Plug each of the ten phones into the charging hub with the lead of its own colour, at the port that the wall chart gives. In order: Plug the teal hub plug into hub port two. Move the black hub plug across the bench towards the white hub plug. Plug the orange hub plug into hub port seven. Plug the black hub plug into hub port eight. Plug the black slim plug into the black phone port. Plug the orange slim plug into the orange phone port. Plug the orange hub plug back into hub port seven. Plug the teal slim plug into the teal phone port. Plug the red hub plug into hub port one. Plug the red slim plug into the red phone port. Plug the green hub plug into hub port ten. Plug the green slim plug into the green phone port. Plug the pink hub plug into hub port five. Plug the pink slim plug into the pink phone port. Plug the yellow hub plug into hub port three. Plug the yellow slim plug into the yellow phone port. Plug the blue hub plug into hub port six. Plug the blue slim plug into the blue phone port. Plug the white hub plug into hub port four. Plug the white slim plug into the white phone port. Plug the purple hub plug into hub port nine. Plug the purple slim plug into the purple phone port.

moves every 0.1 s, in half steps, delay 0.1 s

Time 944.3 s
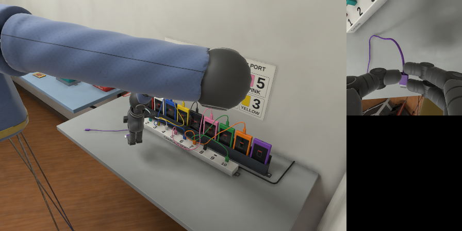C533 R458680480476589538523543413004t500484660i515507662m485515661e525555365

R552496449518552526500e451504345
R555496446519558531500
R561496440522562535500
R566496436524566543500
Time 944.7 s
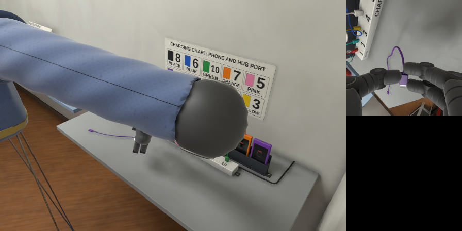C533 R470679469478579557478553418004t500484660i515507662m485515661e515556333

R570496431526568551500
R571496430527566558500
R569496429528564561500
R569496429529562567500
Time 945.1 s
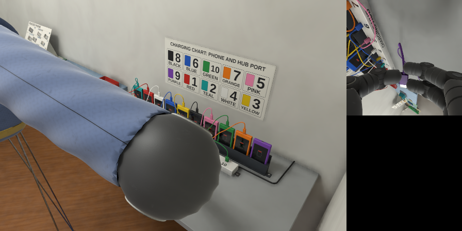C533 R485678456485560578426546450004t500484660i515507662m485515661e501555307

R569494429530558569500
R567490430531552572500
R565486429532550575500
R561480431529544576500
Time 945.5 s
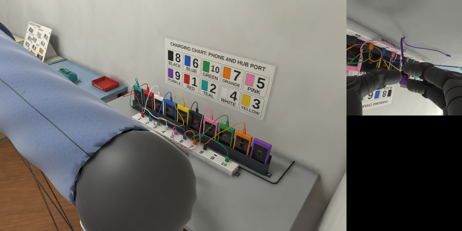C533 R501676441495538592400506492004t500484660i515507662m485515661e494554297

R559478432530538574500
R557476435529534571500
R554476436528530573500e505514507
R556476437528526573500
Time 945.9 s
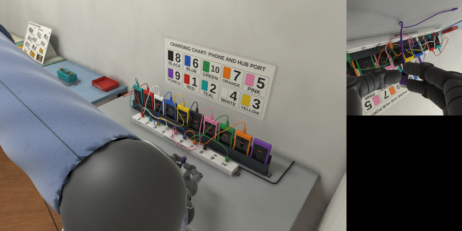C533 R514671426506520598413454515004t500484660i515507662m485515661e491554294

R556474437529524571500
R555474434527522570500
R556472433526520572500
R557472431528520573500
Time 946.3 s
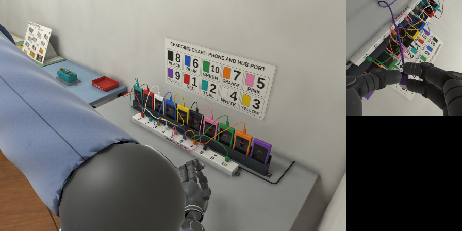C533 R527665412516507599450415514004t500484660i515507662m485515661e490555293

R558470429528518573500
R560466428525518574500
R561456427524518575500
R560432426526520581500
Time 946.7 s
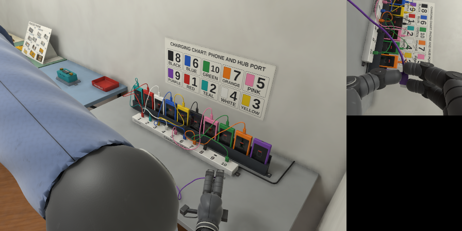C533 R541659396526501596502400500004t500484660i515507662m485515661e489554291

R556408428526520585500
R550388434524522584500e435408436
R544380442523524582500e417402431
R539374446524526575500e407410432
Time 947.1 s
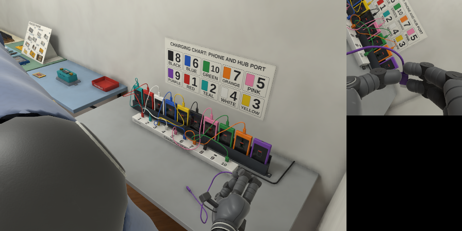C533 R553640382539504592557420480004t500484660i515507662m485515661e479538281

R532384456526526569500
R505434487524526564500
R476492523525526558500
R450548552526526549500
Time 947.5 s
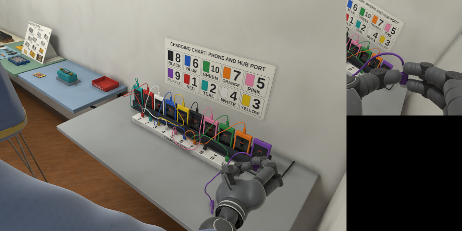C533 R557622376552511585581461456004t500484660i515507662m485515661e461521269

R437586568523524540500
R431600574519520531500
R432602577515516522500
R433598579510510515500t500510494i500491494m500492496
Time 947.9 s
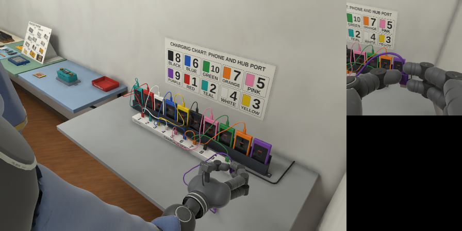C533 R545640389562514577579492439004t500484660i515507662m485515661e469529273

R439596585507506508500
R451590596504504505500
R468584608
R482576614
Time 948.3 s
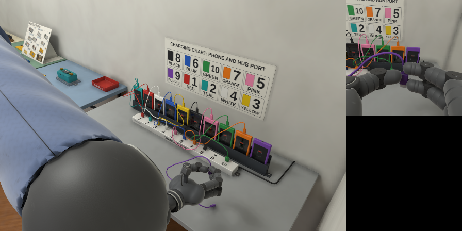C533 R535660407564514575576500435004t500484660i515507662m485515661e487550288

R489570618t500511494i500490494m500491496e560596598
R492568621t500512493m500490495
R501564622t500513492i500489493
R514558622m500489495
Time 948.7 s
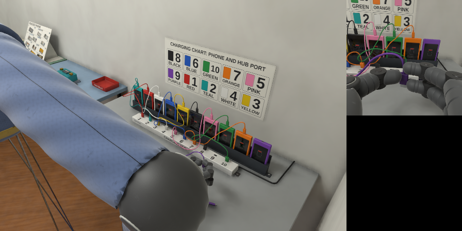C533 R533676432564514575576500435004t500484660i515507662m485515661e499571309

R534544620i500489493
R553528614
R563516604e524526568
R561506584e522512556
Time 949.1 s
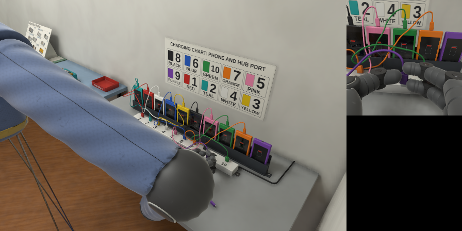C533 R542685457564514575576500435004t500484660i515506662m485515661e505586327

R549500564e516506541
R531498538e510502524
R515496522
R505496507
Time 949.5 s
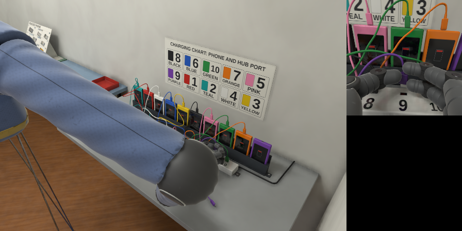C533 R551686469564514575576500435004t500484660i515506662m485515661e509589337

Rt500510494i500491495m500492496
hold
hold
hold
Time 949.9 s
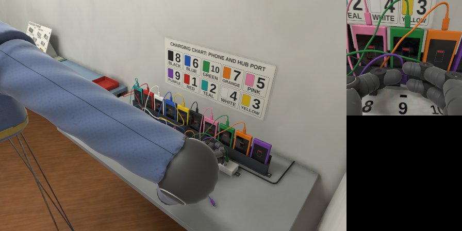C533 R552686470564515575576500435004t500484660i515506662m485515661e509589338

hold
R498494499
hold
hold
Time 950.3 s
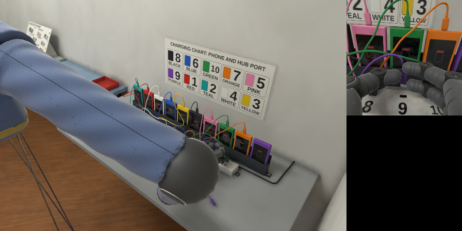C533 R552686470564515575576500435004t500484660i515506662m485515661e509588338

hold
hold
hold
hold
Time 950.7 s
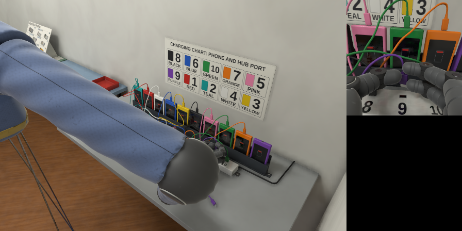C533 R552686469564515575576500435004t500484660i515506662m485515661e509588337

hold
hold
hold
hold
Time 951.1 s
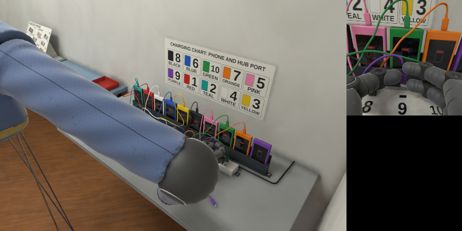C533 R552686469564515575576500435004t500484660i515506662m485515661e509588337

hold
hold
hold
hold
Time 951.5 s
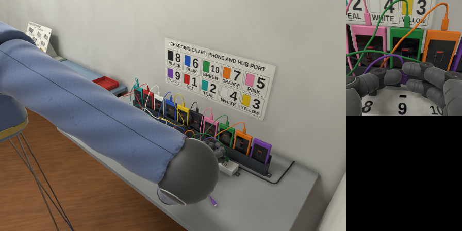C533 R552686469564515575576500435004t500484660i515506662m485515661e509588337

hold
hold
R497498498499494502500
R497502496498488508500
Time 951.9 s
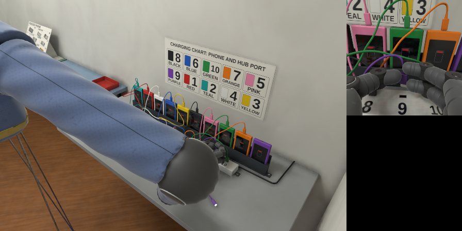C533 R552686470564515575576500435004t500484660i515506662m485515661e509588337

R499504493497484510500t500511494m500491496
R498506492497482510500
R498508492498484508500t500512493i500490494
R496506495499488506500t500513492i500489493m500490495
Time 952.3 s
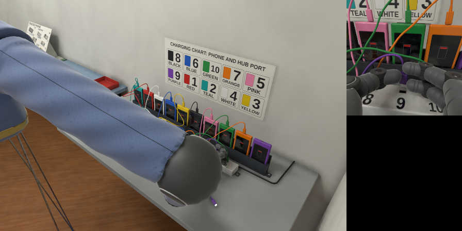C533 R552688468554520582583504444004t500484660i515506662m485514661e509583334

R497506498497492505500t500512493i500490494
R498506499t500510494i500491495m500492496
R499504502
hold
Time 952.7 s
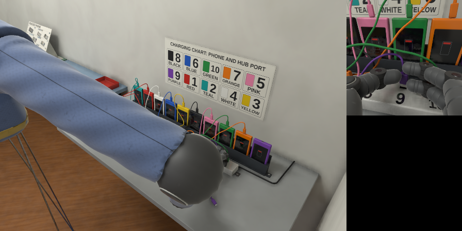C533 R552690468550522584585506448004t500484660i515506662m485514661e509581332

R499500502
R499500502
R498500503
R498500503
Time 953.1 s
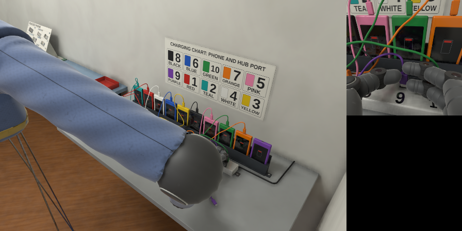C533 R552691468550522584585506448004t500484660i515506662m485514661e509582333

R498500503
R499500502e503504511
R497496501t500512493i500491494m500491496e500500500
Rt500513492i500490493m500490495
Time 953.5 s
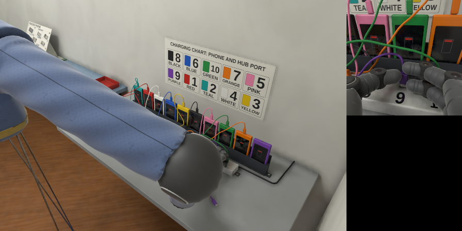C533 R552691469550522584585506448004t500484660i515506662m485514660e510582334

hold
hold
hold
hold
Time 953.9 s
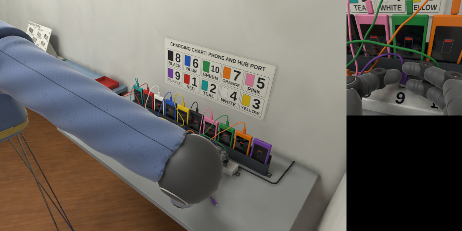C533 R552691469550523584585506448004t500484660i515506662m485514660e509582333

hold
R499502502t500517489i500487491m500487493
R499508502t500518488i500485490m500486493
R499516502t500520487i500484489m500485492
R497522501t500522485i500483488m500483491
R497524501497500498500t500524483i500481486m500481490
